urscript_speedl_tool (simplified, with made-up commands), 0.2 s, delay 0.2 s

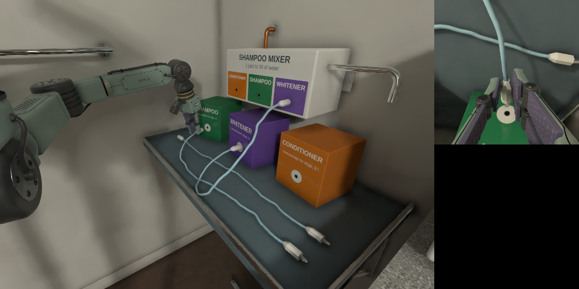R -93 313 818, 17 97 19, -75 0 66, 16. Base. Camera 382, -1 43 90, 100 2 0

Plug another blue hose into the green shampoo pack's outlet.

speedl(in_tool([-0.042, -0.003, 0.011, -0.01, -0.02, 0.04]), a=5)
rq_move(255)
set_base([0.000, 0.000, 0.00])
